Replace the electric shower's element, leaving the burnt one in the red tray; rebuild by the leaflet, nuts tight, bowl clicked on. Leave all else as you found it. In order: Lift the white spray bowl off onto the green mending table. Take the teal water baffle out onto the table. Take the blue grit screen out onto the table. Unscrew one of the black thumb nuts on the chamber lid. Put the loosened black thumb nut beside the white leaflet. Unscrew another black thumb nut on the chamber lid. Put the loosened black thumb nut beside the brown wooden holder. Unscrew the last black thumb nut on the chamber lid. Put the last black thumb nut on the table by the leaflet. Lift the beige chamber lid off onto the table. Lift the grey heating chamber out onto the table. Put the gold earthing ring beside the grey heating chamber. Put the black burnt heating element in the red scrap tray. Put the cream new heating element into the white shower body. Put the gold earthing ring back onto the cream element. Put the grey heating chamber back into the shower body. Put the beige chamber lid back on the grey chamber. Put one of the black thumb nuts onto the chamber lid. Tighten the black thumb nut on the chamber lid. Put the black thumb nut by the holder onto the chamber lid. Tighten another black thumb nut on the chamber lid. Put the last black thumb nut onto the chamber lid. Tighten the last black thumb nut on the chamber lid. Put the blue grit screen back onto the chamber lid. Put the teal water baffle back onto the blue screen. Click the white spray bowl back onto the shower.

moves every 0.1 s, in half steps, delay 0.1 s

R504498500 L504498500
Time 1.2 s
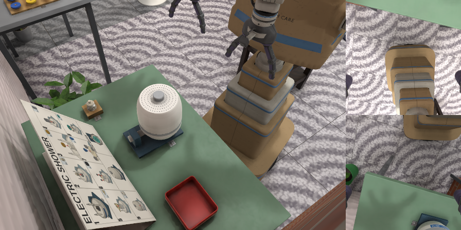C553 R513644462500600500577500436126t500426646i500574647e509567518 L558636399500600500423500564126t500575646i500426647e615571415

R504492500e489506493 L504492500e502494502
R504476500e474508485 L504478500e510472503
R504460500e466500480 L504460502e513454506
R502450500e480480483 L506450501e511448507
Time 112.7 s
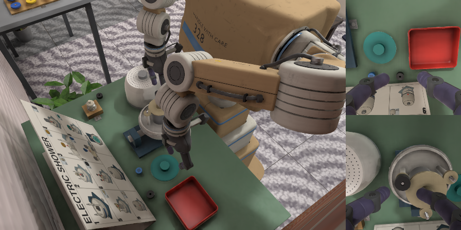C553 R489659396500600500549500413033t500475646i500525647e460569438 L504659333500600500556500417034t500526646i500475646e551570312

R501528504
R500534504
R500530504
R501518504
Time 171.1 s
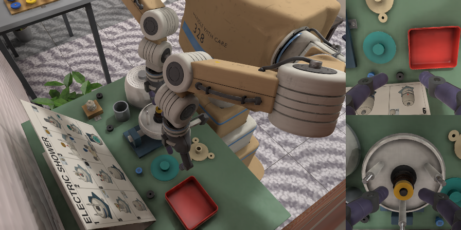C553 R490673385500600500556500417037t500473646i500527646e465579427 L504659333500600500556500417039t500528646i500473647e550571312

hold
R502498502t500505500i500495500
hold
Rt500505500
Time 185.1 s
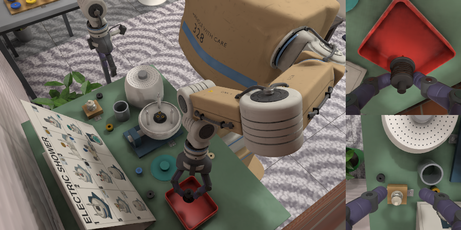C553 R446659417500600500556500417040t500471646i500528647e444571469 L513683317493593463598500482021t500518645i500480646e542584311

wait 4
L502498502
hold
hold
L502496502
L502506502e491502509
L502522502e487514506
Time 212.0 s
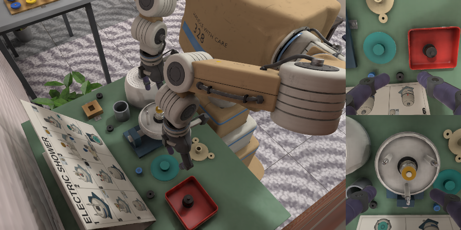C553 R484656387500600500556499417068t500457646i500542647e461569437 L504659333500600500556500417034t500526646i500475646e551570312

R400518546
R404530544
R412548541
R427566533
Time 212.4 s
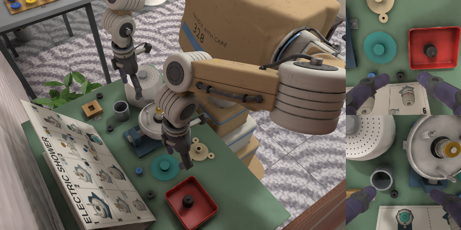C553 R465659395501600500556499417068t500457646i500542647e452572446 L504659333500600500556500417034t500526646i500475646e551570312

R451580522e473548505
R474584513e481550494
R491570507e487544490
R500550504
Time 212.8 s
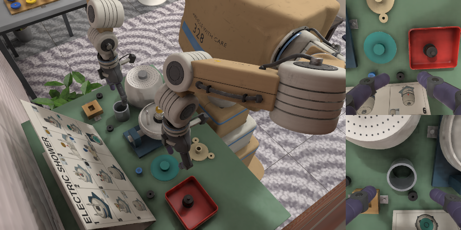C553 R453678401501600501556500417068t500457646i500542647e445584448 L504659333500600500556500417034t500526646i500475646e551570312

R502524502
R504506500
hold
hold
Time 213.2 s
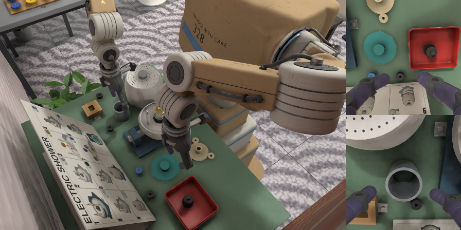C553 R453683401500600500556500417068t500457646i500542647e445586447 L504659333500600500556500417034t500526646i500475646e551570312

hold
hold
hold
R502496500
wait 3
R502514502500498502500
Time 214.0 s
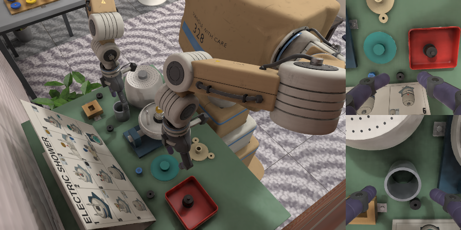C553 R453683400500600500556500417068t500457646i500542647e445586447 L504659333500600500556500417034t500526646i500475646e551570312

R500530502
R500538502
R502536502
R502522502
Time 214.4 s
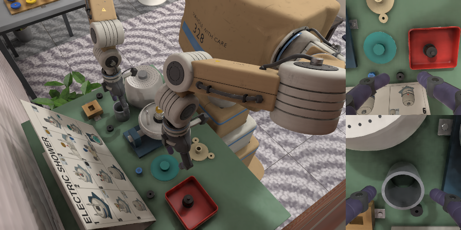C553 R453690400500600500557500418068t500457646i500542647e444590446 L504659333500600500556500417034t500526646i500475646e551570312

hold
hold
hold
Rt500512500i500489500
Rt500505499i500493499
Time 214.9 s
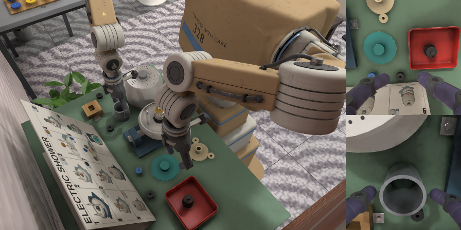C553 R453692400500600500557500418067t500458646i500541647e444592445 L504659333500600500556500417034t500526646i500475646e551570312

Rt500503500i500496500
Rt500502500i500499500
Rt500510498i500488498
Rt500518496i500476494
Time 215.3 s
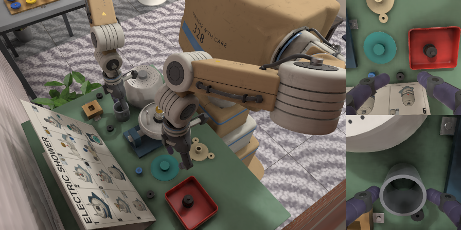C553 R453692400500600500557500418055t500464646i500535646e444592445 L504659333500600500556500417034t500526646i500475646e551570312

R502498502t500521494i500470491
hold
Rt500521495i500470491
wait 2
R502476502
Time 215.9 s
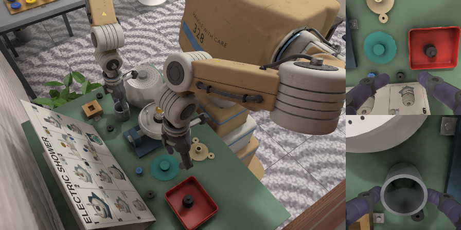C553 R453692400500600500557500418049t500467646i500533646e444592445 L504659333500600500556500417034t500526646i500475646e551570312

R502452502
R502428502
R502408502e512440516
R506390501e518430518
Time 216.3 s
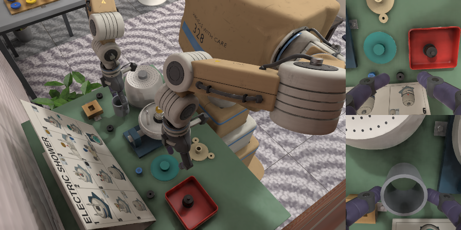C553 R453680400499600500557500418049t500467646i500533646e444587448 L504659333500600500556500417034t500526646i500475646e551570312

R512388498e524432515
R529390492e532438504
R551402482e539446491
R574424471e552448474
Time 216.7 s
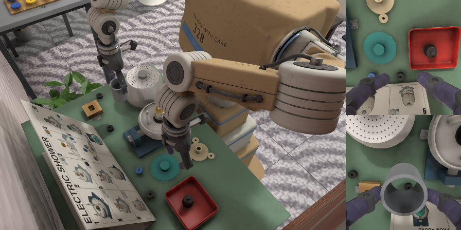C553 R457657399499600499557500418049t500467646i500533646e449572451 L504659333500600500556500417034t500526646i500475646e551570312

R591452463e558460459
R602474460e555478450
R606492461e551496444
R595510466e543510445
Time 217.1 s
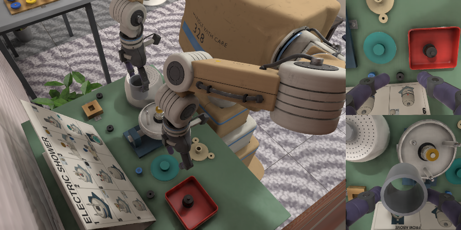C553 R477648391499600500557501418049t500467646i500533646e461563444 L504659333500600500556500417034t500526646i500475646e551570312

R574524473e532518452
R544534485
R517538496
R502524502
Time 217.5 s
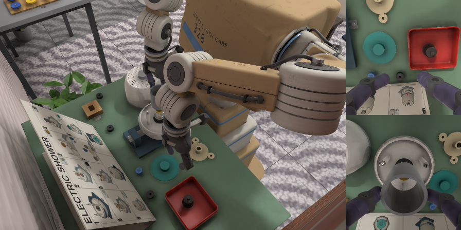C553 R490654385499600501557501418049t500467646i500533646e469566433 L504659333500600500556500417034t500526646i500475646e551570312

hold
R500498504498500500500
hold
hold
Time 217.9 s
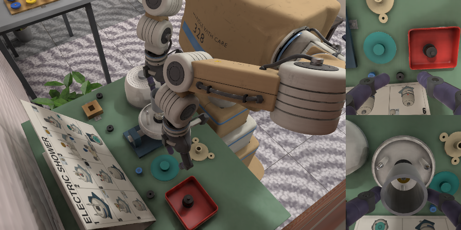C553 R490657385500600500557500418049t500467646i500533646e468568432 L504659333500600500556500417034t500526646i500475646e551570312

hold
hold
hold
R500498504
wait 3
R500510504
R498526502
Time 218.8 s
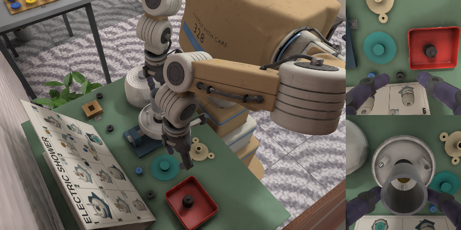C553 R490657385500600500557500418049t500467646i500533646e467568432 L504659333500600500556500417034t500526646i500475646e551570312

R498542502
R500548502
R501544504
R501532504500500500500
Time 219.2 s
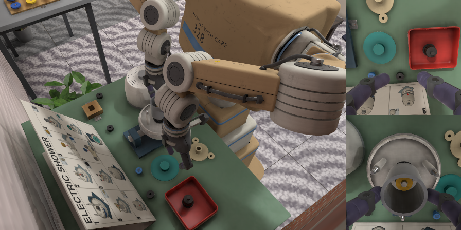C553 R489667385500600500557500418049t500467646i500533646e466573430 L504659333500600500556500417034t500526646i500475646e551570312

R501522504
R501516504
R501514504
R500512502
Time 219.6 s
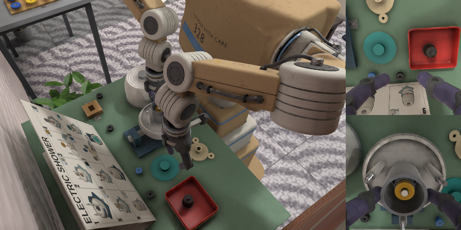C553 R490672386500600500557500418049t500467646i500533646e465577428 L504659333500600500556500417034t500526646i500475646e551570312

R500506502
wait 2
Rt500510498i500484497
Rt500501500i500499500
Rt500498500i500502500
Rt500496500i500504500
Rt500491500i500508500
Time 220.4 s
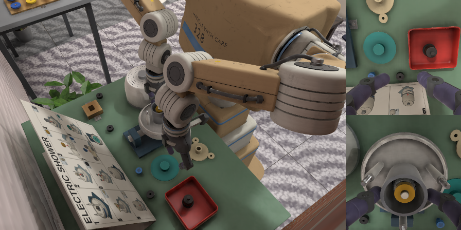C553 R489673385500600500557500418053t500466646i500535646e465579428 L504659333500600500556500417034t500526646i500475646e551570312

Ri500508500
Rt500495500i500504500
hold
hold
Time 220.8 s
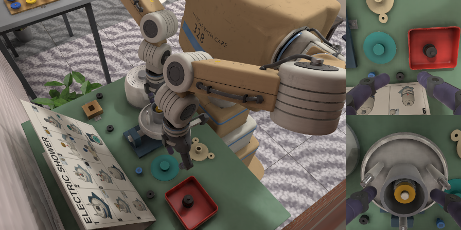C553 R490673385500600500557500418068t500457646i500542646e465579427 L504659333500600500556500417034t500526646i500475646e551570312

hold
R502478502 L508498515
R502458502 L518498531
R501442504e508462517 L530498546e499492506
R497434506e509456521 L541502562
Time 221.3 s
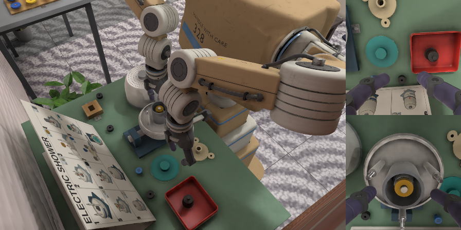C553 R490666385500600500557500418068t500457646i500542646e466574430 L507659338500600500556500417034t500526646i500475646e551569313

R486436514 L547510574
R469446524 L551522579
R444468543 L545538574
R420488560 L542552568
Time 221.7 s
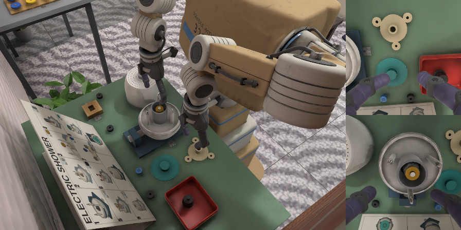C553 R483655390500600500557500418068t500457646i500542646e462567438 L517665353500600500556500417034t500526646i500475646e546570315

R409498569 L535570557
R408500573e450498578 L527582542e441556519
R410500571e458498579 L517582524e452562514
R411498569500502500500e464504576 L509574511
